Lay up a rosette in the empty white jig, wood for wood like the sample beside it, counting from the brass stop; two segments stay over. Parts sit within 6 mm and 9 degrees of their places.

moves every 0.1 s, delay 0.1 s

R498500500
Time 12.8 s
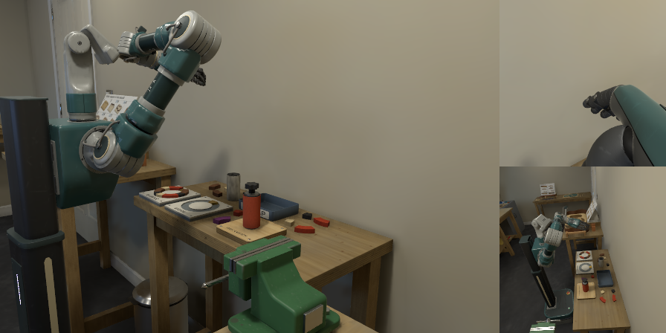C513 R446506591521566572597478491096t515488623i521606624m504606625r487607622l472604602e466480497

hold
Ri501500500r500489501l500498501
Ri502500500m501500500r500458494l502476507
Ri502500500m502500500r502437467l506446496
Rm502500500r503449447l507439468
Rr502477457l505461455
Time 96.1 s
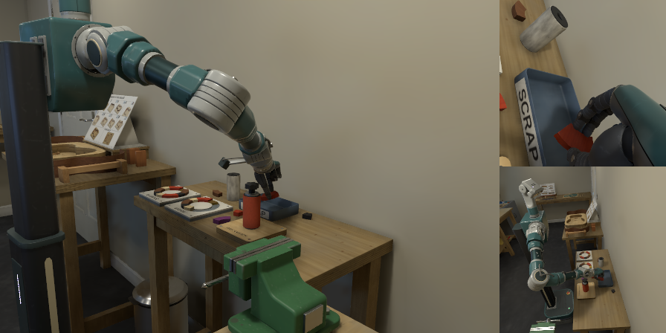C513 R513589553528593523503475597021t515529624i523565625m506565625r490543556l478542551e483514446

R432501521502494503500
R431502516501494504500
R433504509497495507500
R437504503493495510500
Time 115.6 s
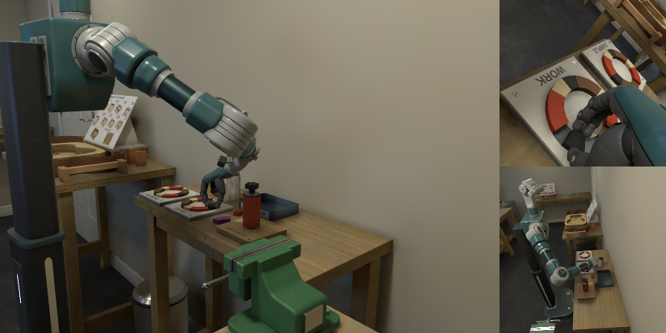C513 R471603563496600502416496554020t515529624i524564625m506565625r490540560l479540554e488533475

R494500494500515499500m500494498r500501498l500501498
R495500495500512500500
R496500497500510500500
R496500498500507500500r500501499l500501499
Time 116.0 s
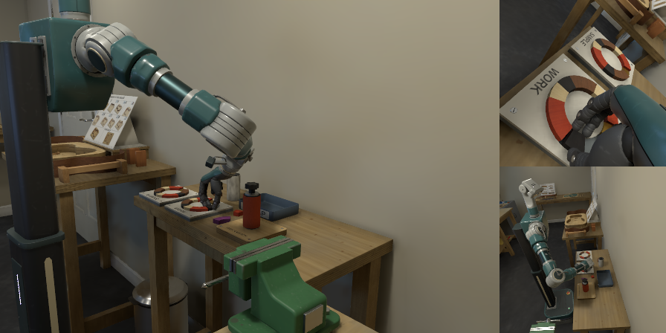C513 R470603561497600503428496570020t515529624i524564625m506564625r490541558l479541552e487531468

R497501499500504499500
hold
Rr499501499l500501499
R499500500500500500500
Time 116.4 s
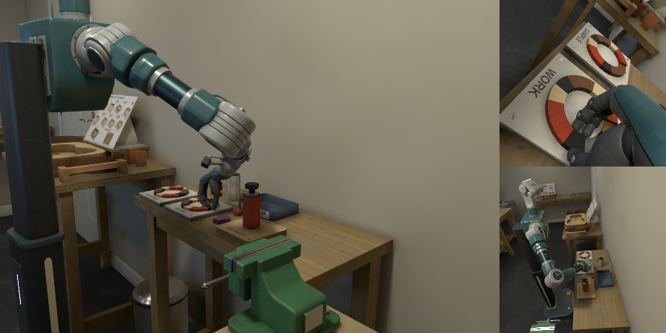C513 R469603561497600503432496573020t515529624i524564625m506564625r490542557l478542551e486531467

hold
Rt501508498i499496499m500496499r500501499
Rt500503500i500499500m500499500r501500500
Rt500499500i500501500m500501500
Rt500499500i500501500m500501500r500499501
Rt500498500i500502500m500502500
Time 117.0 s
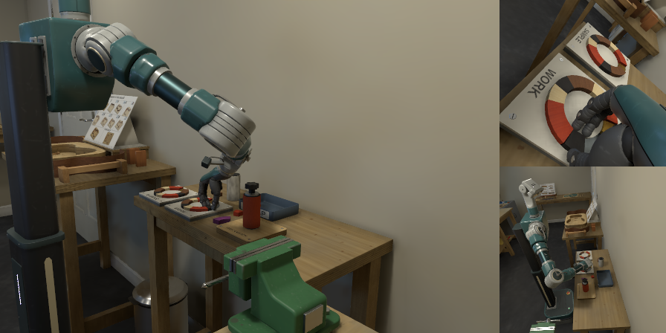C513 R469603561497600503432496573022t515528624i524564626m506565625r490542556l478542551e486531466

Rt500497500i500503500m500502500
Rm500502500
Rt500497500
R498499500t500496500i500501500m500502500
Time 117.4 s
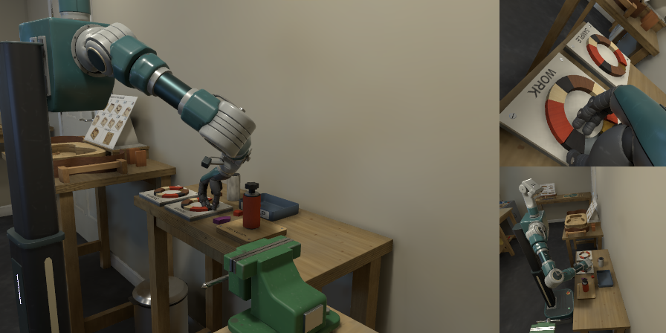C513 R469603561497600503432496573027t515526624i524568626m506568625r490541557l478542551e486531467

R498494500t500490500i500507500m500506500r500500502l501498502
R497487501500501500500m500506500r500499506l501497504
R490477506502507498500t500496500l500499504
R482473512505514496500r500500503l500499503
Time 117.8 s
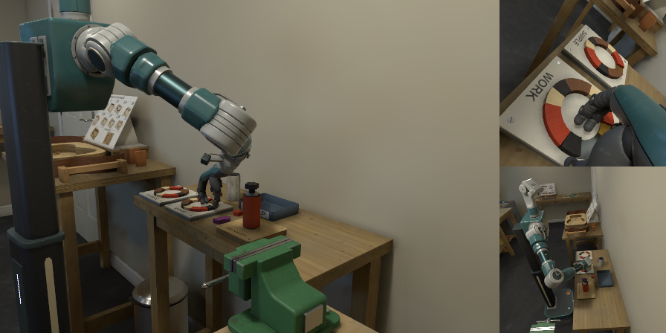C513 R469600561497600503433496574041t515518624i524574626m506574625r490540560l479540554e487530466

R474477519507522496500r500500502e492505489
R472485524508527497500t500501500r500500502l500500502e483522492
R470490528509530498500l500500502e470540497
R474492533508535500500r500500502e456556506
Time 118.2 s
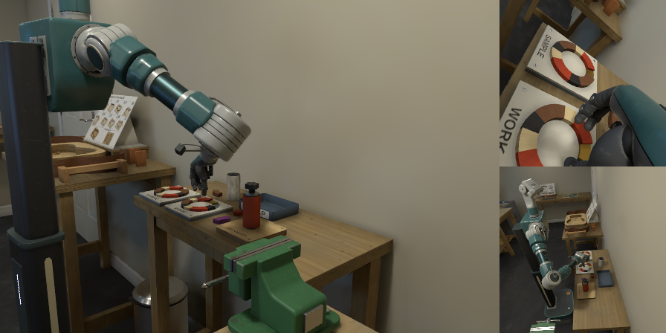C513 R459591569504599513459490591041t515518624i524575626m506574625r490540564l478540556e484532463

R477494538506541502500r500500502l500500502
R484496543505546503500
R491498546504549503500l501500501
R500500547503551503500l501500501
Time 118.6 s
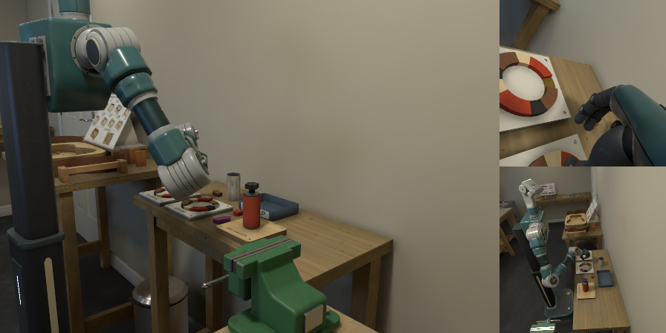C513 R452589585509598518516481597041t515519624i524575626m506574625r490540566l478540559e462557470

R508502547501551504500e439529572
R518504546498550504500e476508581
R528505545494548504500e505490587
R529505537492539503500l500499500e509484576
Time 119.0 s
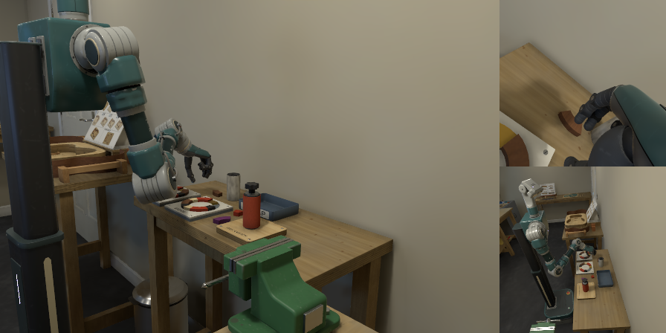C513 R458590604511599510577485562041t515519624i524575626m506574625r490540566l479540559e439570499

R524504527492527502500e502484558
R516506516493518502500e497488540
R512507511494513502500e502488529
R508508507496508501500e507490518
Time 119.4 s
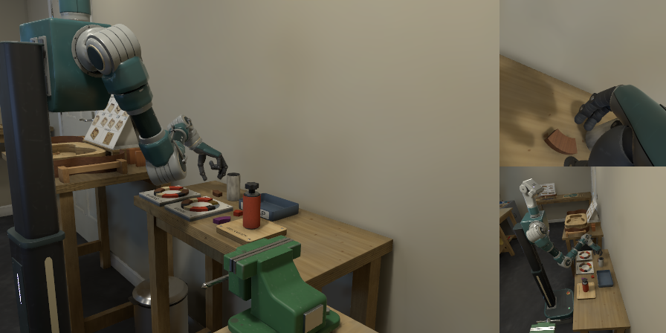C513 R468593614508600496595494531041t515519624i524575626m506574625r490540566l479539559e441564524

R505507504e509492509
R501504501499501500500e506496503
hold
R499500499
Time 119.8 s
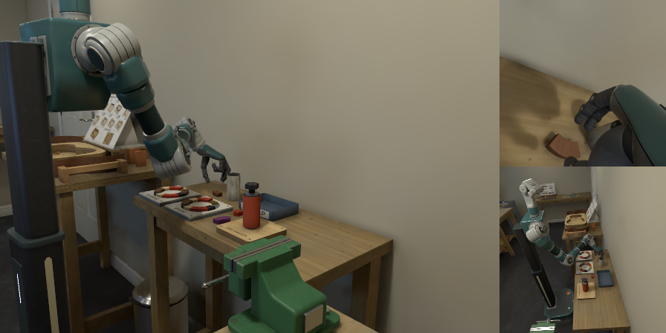C513 R470595615506600492596496526041t515519624i524575626m506574625r490540566l479539559e443561529

hold
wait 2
R501504499t500504500i500495500m500495500
R502509499
R501514499t500504500
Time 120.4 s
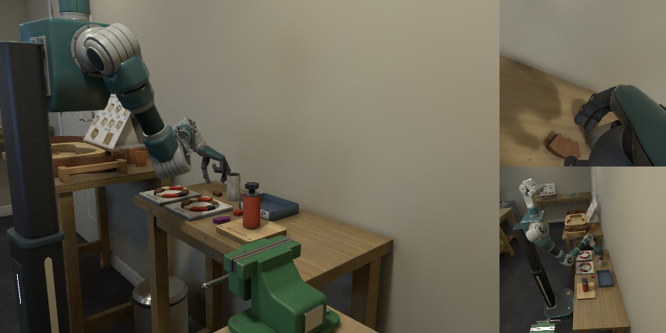C513 R470597615506599492596496526037t515520624i524572626m506572625r490540566l479539559e444561528

R500516499i499498500
R499518499t501506499i499496499m500497499r500500498l500501499
R498518500t500499500i500499500m500499500r499500500l500501500
R498513500t500500501i500501500m500501500r500500501
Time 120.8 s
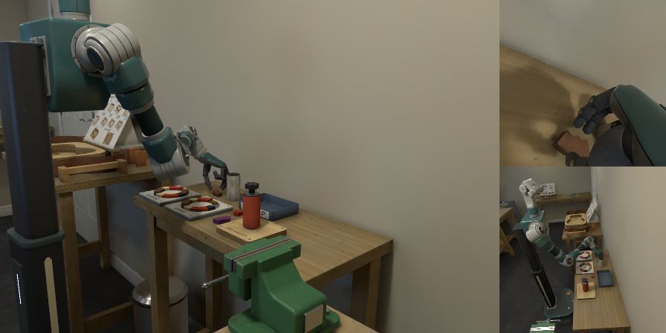C513 R471604615506599492596496526028t515525624i523568625m506568625r490540565l479539559e443562527

R499507500r500500501l500500501
R499502500i500501500m500501500
hold
hold
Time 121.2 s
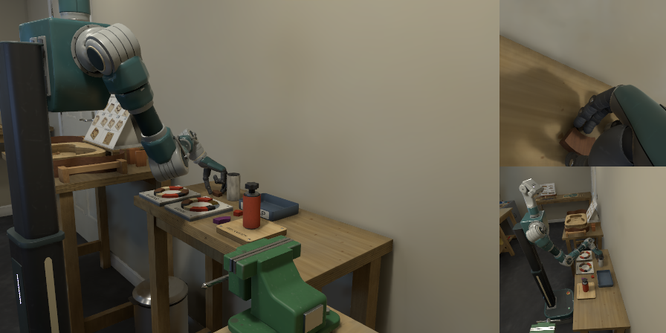C513 R470607615506600492596496526031t515524625i523570625m506570625r490540566l478539560e442562527

Rt500507500i500495500m500495500
R499500500
Rt500507499i500495500m500495500
Rt500502499i500499500m500499500
Rt500506498i500498499m500498499r500500499l501500499
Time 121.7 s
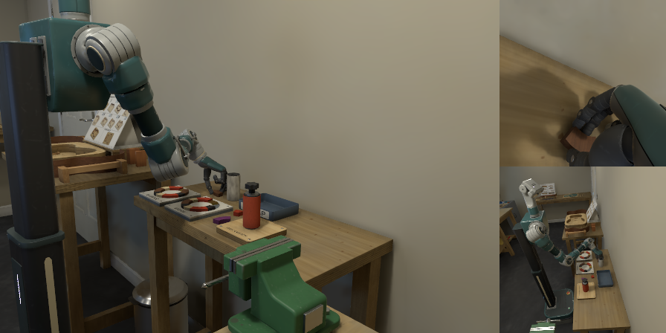C513 R470607615506600492596496527022t515528625i524566626m506566626r490540566l478539560e442562527

Rt501511497i499496498m500496498r500500497l501500498
Rt501514497i499494499m500495498l501500497
Rt501513497i499494499r500500497
Rt501512497r500500497l500500498
